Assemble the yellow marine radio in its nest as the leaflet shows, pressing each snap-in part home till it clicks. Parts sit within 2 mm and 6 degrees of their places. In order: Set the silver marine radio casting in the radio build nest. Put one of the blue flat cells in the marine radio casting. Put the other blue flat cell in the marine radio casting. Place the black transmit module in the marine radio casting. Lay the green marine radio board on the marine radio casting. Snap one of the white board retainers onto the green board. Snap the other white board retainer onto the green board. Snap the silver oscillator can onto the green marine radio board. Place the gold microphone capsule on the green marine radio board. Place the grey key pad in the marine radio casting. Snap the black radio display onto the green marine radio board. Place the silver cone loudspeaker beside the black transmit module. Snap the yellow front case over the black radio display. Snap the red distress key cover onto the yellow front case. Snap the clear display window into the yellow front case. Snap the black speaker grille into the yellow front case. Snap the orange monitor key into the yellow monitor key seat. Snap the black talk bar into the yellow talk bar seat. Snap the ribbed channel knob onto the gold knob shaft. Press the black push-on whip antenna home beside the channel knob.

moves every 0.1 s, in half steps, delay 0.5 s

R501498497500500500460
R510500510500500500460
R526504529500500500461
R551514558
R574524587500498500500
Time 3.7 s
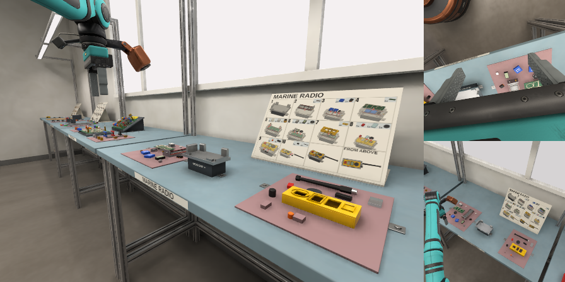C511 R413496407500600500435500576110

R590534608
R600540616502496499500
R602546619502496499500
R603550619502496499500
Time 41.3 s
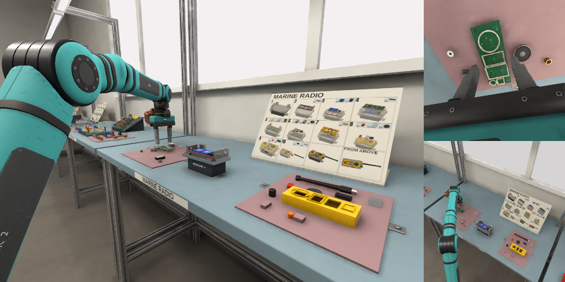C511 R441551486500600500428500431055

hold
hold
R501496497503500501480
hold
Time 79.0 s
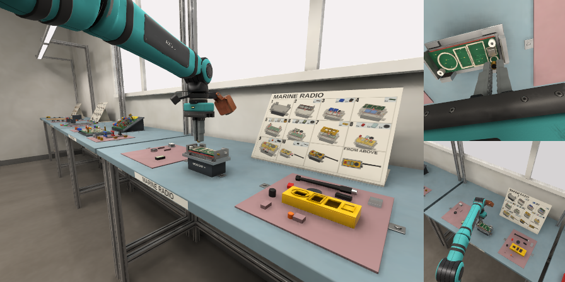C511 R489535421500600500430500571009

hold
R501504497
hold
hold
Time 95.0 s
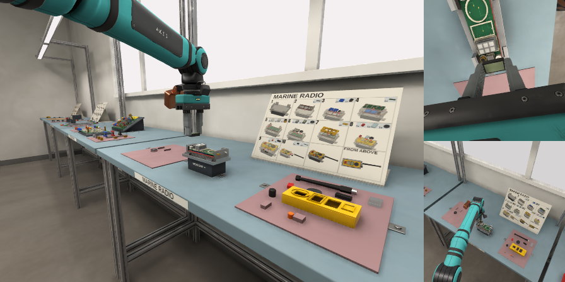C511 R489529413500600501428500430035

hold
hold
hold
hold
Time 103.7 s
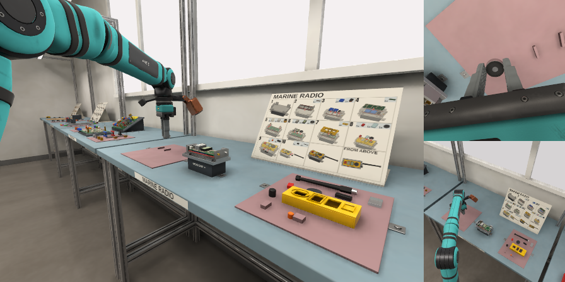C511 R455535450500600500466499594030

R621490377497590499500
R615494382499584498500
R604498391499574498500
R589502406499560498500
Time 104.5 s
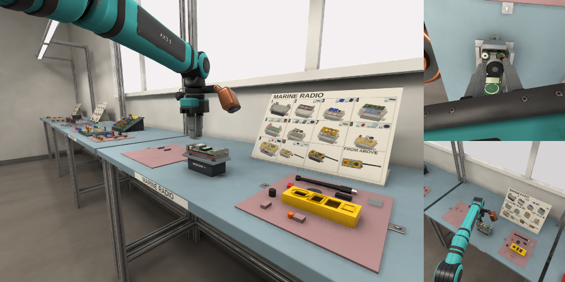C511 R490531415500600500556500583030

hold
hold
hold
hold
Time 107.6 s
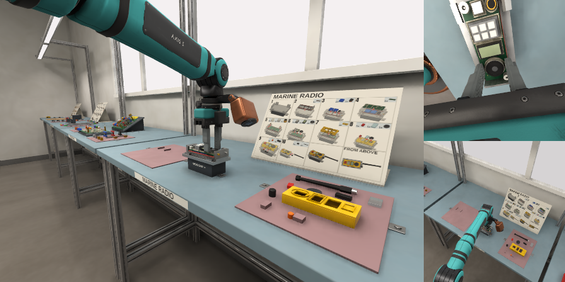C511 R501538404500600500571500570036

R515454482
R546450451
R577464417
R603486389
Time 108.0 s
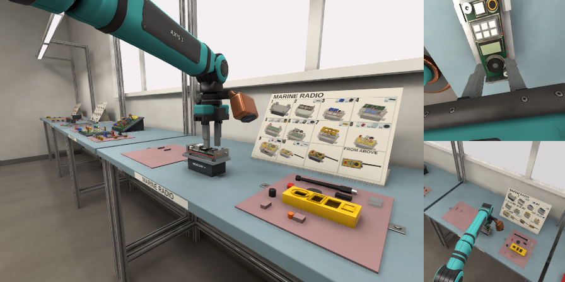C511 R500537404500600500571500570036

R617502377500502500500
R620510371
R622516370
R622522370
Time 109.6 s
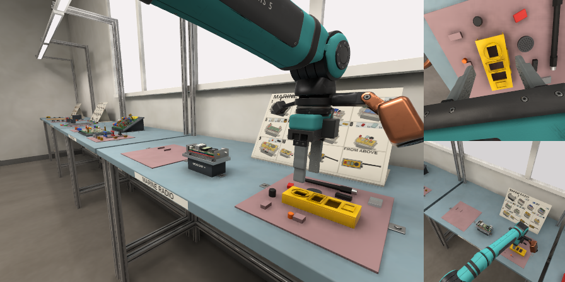C511 R553543348499600500572500570070

hold
hold
hold
hold
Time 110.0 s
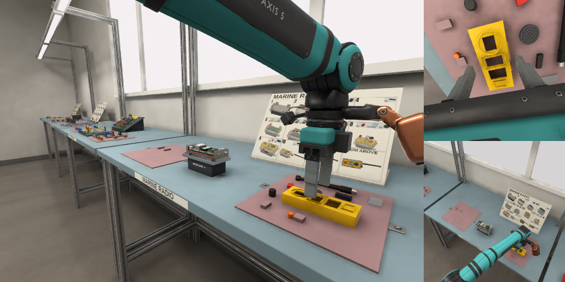C511 R555548346500600500572500570070

R497498499
R497498502
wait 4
R499518498
R501536497500498500500
R501544497
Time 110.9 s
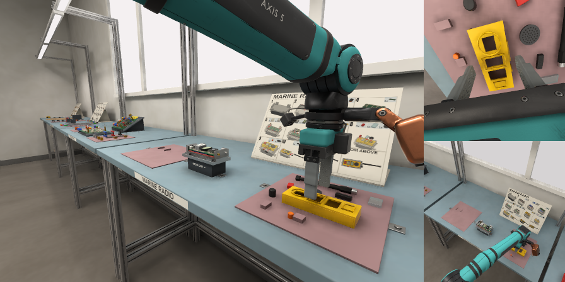C511 R555548346500600500572500570070

R499538498
R499522498
hold
hold
R497500499
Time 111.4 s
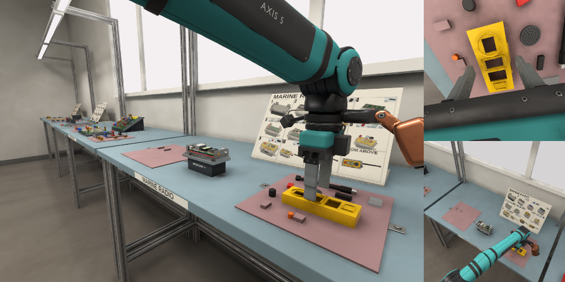C511 R555551346500600500572500570070

hold
hold
R497498499500500500476
hold
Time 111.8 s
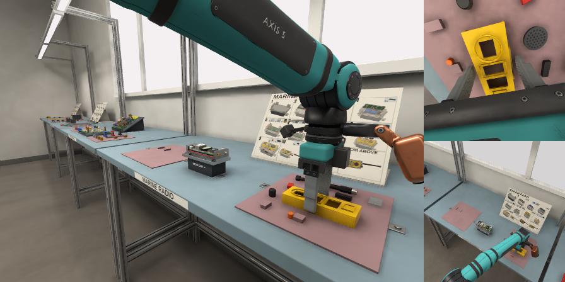C511 R555555346500600500571500570070

hold
hold
R498484501500496500500
R497460502500490500500
R490434510500470500500
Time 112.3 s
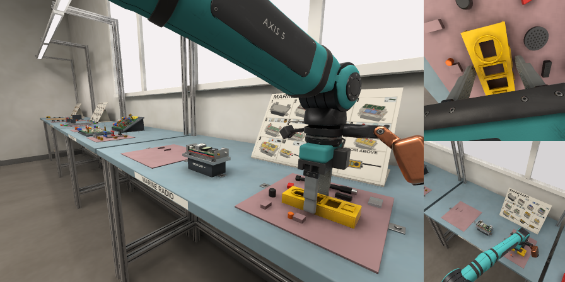C511 R555555346500600500571500570058

R476418523502444499500
R462416538502418499500
R448424550500402500500
R439436559500396500500
R433448565500394500500
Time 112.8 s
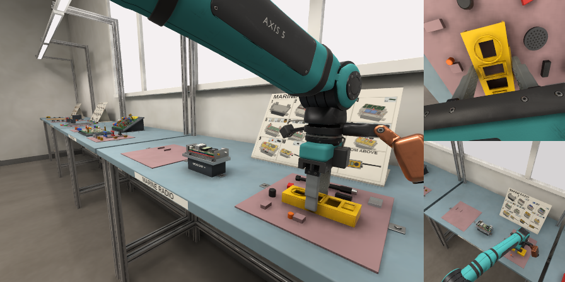C511 R555553346500600500569501572058

R429456570502392499500
R427464571502392499500
R427470571501392502500
R427474571501392502500
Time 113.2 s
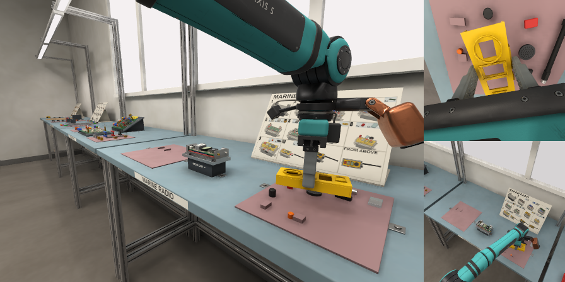C511 R550541352500600500536500593058

R428478572501392502500
R428478572501392502500
R427480571501392502500
R427482571501392502500
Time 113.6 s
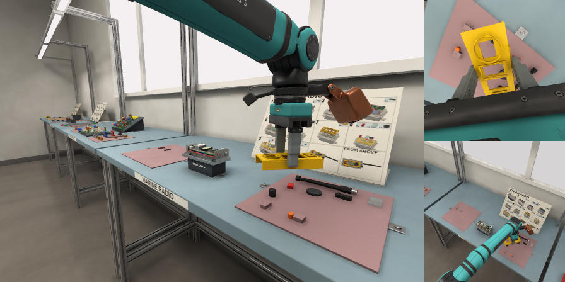C511 R540535362501600500481501598058

R426486572501392502500
R425488574501394502500
R425490574501394502500
R424490577501394502500
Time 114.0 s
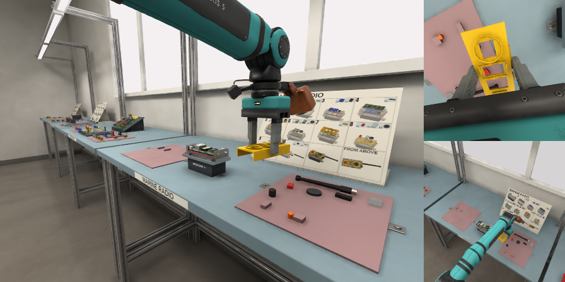C511 R529532373500600499431501573058

R422492578501392502500
R419492580501392502500
R422496578501396502500
R426498572501406502500
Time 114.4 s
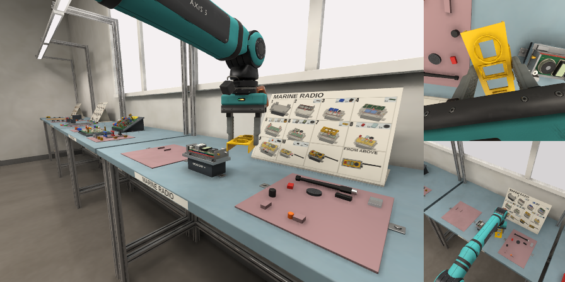C511 R519530384500600499403501525058

R437502563501422502500
R445506554501442502500
R457512542501462502500
R470516528
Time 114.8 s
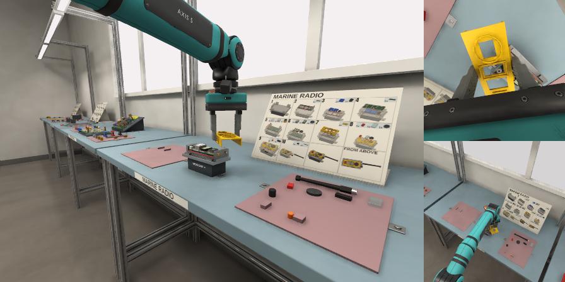C511 R507529396500600500405500470058

R481514515
hold
hold
R499500498
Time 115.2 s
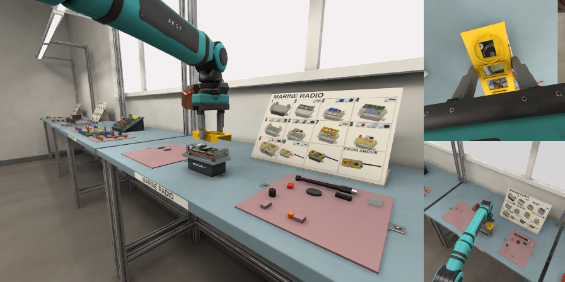C511 R498529406500600500424500435058

hold
hold
hold
hold
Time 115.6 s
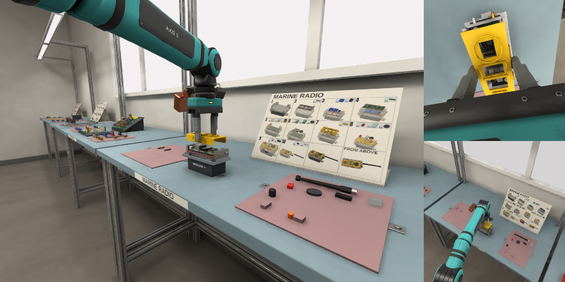C511 R495532409500600500428500430058

R502496495
hold
hold
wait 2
R499508498
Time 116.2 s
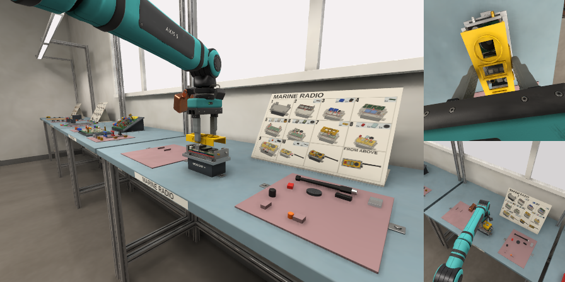C511 R495532409500600500428500430058

R497520499
R499524498
R499522498
R500518496
R500518496
R500520496
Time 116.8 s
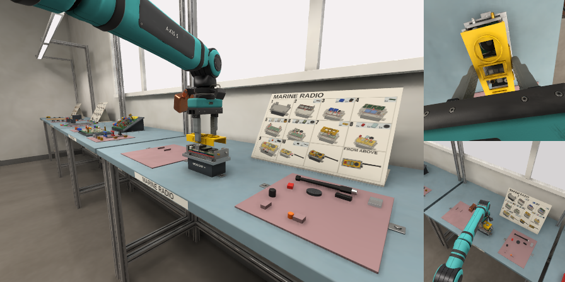C511 R495532408500600500428500430058

R501520497
R501514497
R501508497
hold
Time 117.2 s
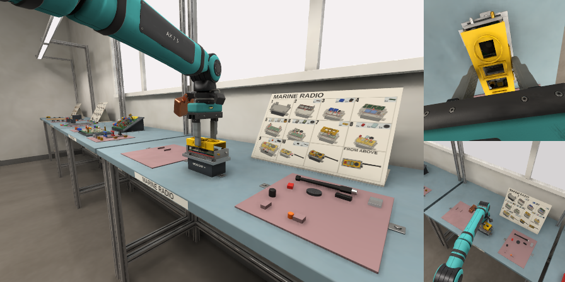C511 R495536409500600500428500430058

hold
hold
hold
hold
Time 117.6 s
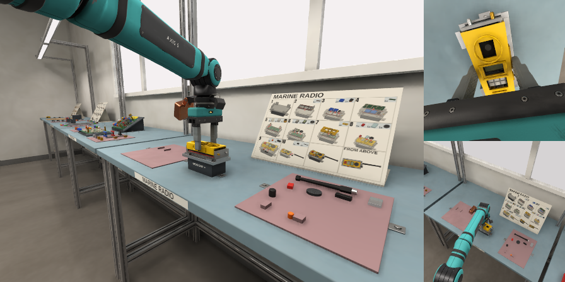C511 R495539408500600500428500430058

R499498498498498501500
R499500498
R499502498
R501504497500500500500
R501506497
R501510497
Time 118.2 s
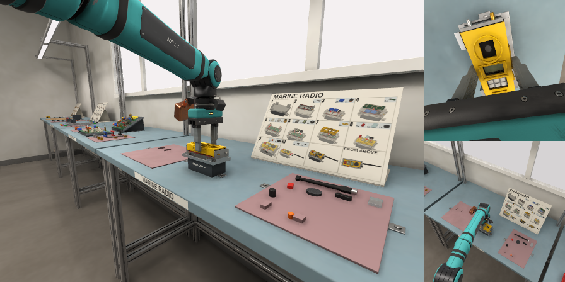C511 R495540408500600500428500430058

R501516497
R499520498502500499500
R499526498
R499524498
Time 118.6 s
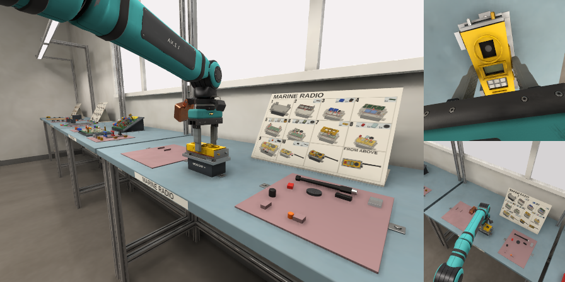C511 R495540409499600500429499430058

hold
R499518498
R499510498
R499504498
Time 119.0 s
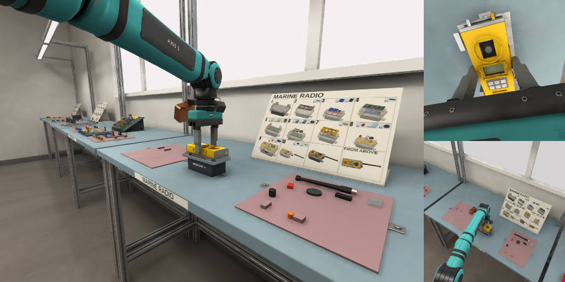C511 R495541408500600500429500430058

R499498498
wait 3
R499498498500500500510
R499498498500500500508
hold
hold
R501490497
R503468496
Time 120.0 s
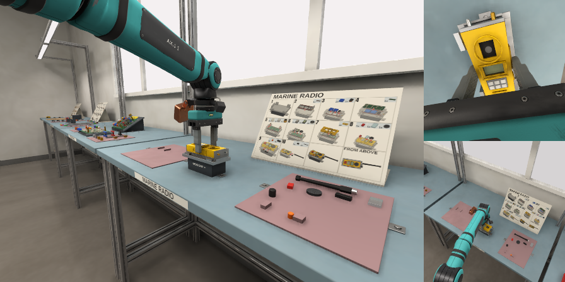C511 R495541408500600500429500430058

R510442490
R546434467500494500500
R587444439500488500500
R626470418500484500500
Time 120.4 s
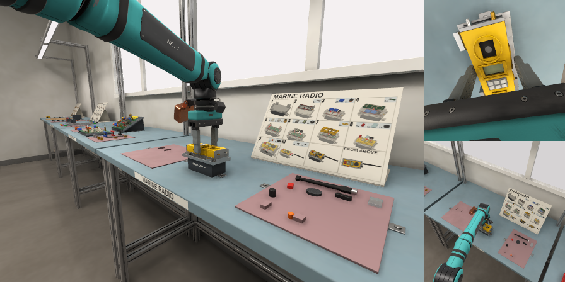C511 R495541409500600500429500430066

R646494404500482500500
R651512401500480500500
R654526399500480500500
R653536398499480498500
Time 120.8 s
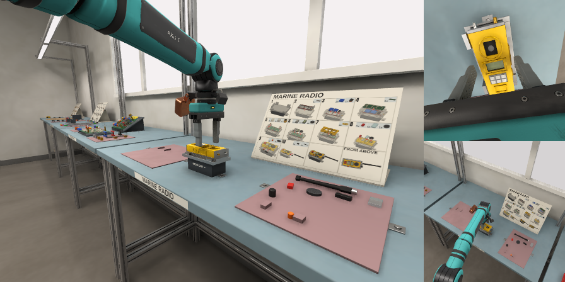C511 R500533405500600500430500428066

R650544400499482498500
R637548409499484498500
R621550421499486498500
R594552438499488498500
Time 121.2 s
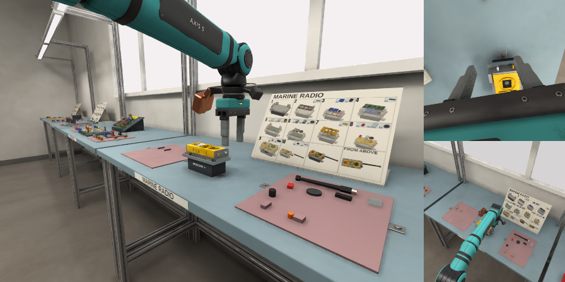C511 R522533392499600501438500422066

R568550453
R541546470
R521538484
hold
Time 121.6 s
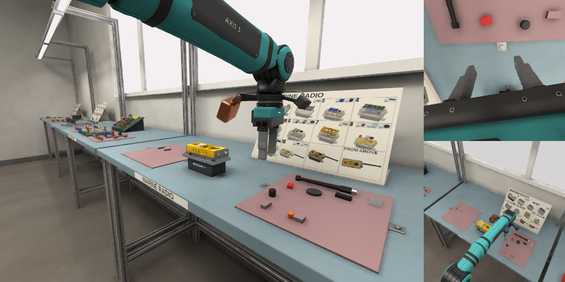C511 R543540378499600501445500417066

hold
hold
R499500498
hold
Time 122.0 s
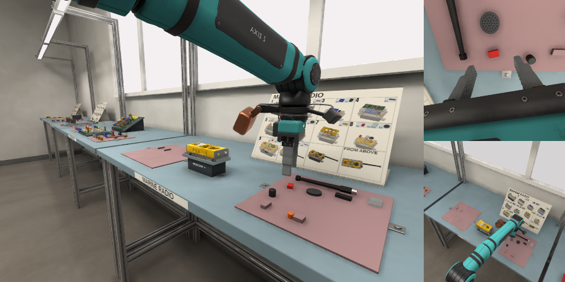C511 R551548372499600500448500415066

hold
hold
hold
R498498501
hold
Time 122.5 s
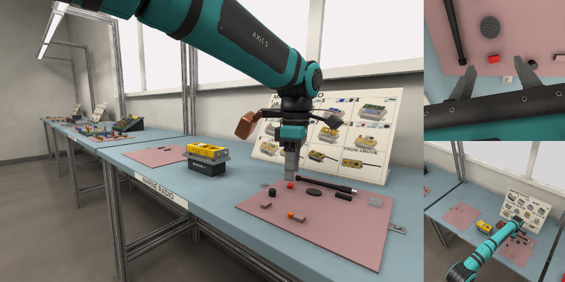C511 R552549372500600500448500415066

hold
R496516500500498500467
R496534500500496500500
R496542500
R497538499
hold
R499512498
hold
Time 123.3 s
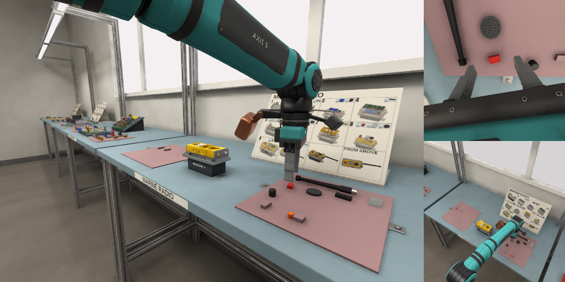C511 R551551372500600500448500414066

hold
hold
hold
hold
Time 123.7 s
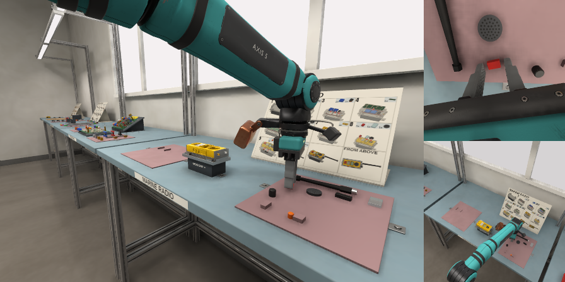C511 R551556372500600500449500414033

hold
R497498499500500500477
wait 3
R497480499
R495452503500502500500
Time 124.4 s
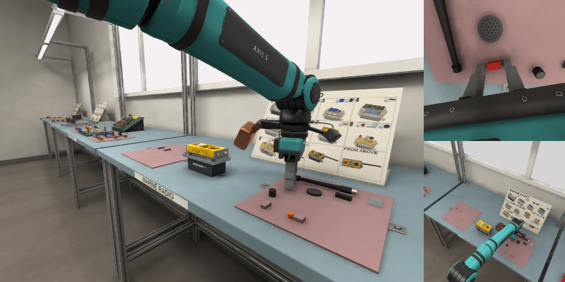C511 R551556372500600500449500414033

R478420514500504500500
R450394533500508500500
R417388556500512500500
R388400574500514500500
R366418589500516500500
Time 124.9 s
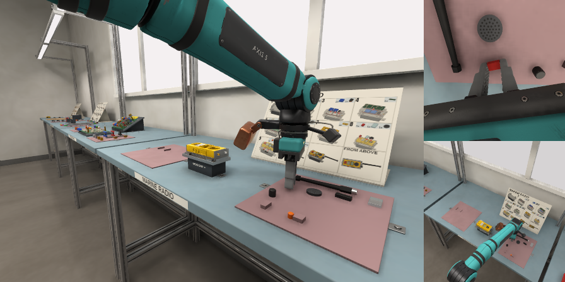C511 R551556372500600500449500414021

R357438597500516500500
R351450602500518500500
R347462602501518502500
R346472605501518502500
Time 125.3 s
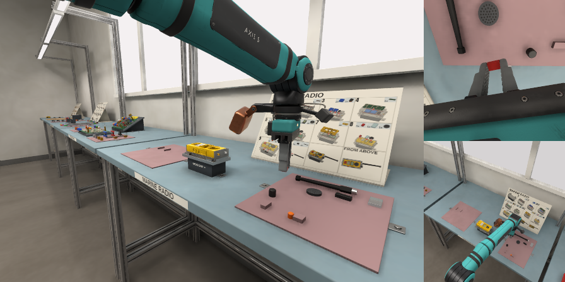C511 R544541377500600500446500416021

R346478605501516502500
R352482600503514501500
R366490592503514501500
R383498577
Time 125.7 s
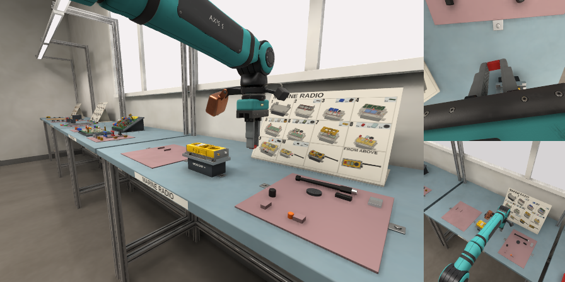C511 R524532392501600499439500421021

R406506562501508502500
R431512545
R457516529501504502500
R476514514
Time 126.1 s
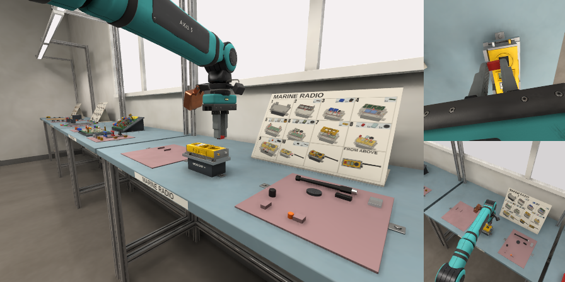C511 R502529408501600499432500426021

R487510505
hold
hold
hold
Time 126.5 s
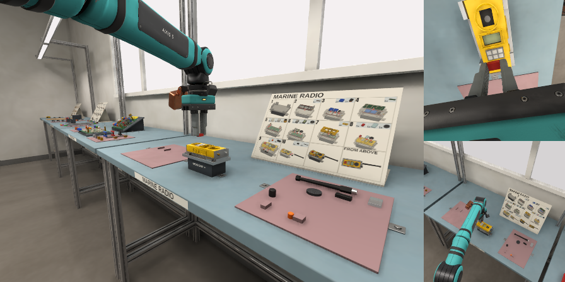C511 R488530417500600500429500429021

hold
hold
hold
hold
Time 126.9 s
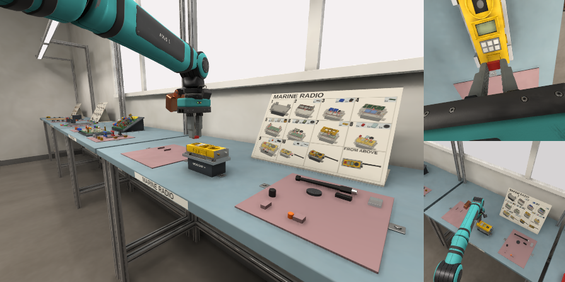C511 R485531419500600500429500430021

R503496496
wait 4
R500508496
R500518496
R500524496
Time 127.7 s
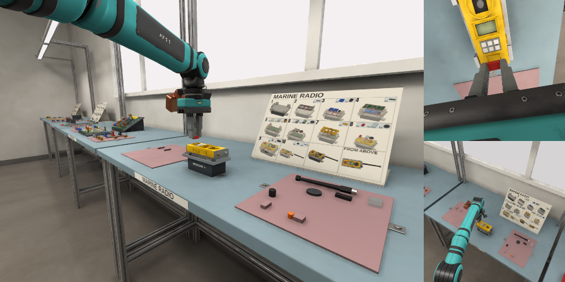C511 R486531419500600500429500430021

R501522497
R501518497
R501516497
R498516497
R500518496
R500520496
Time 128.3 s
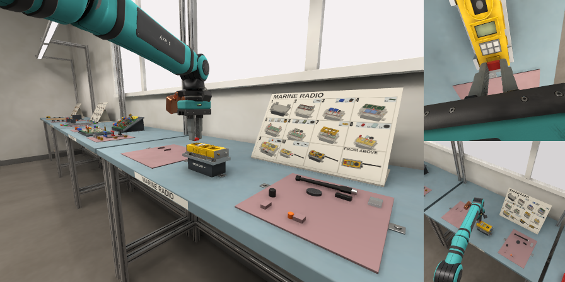C511 R486534418500600500429500430021

R501522497
R500516496
R500508496
R500502496
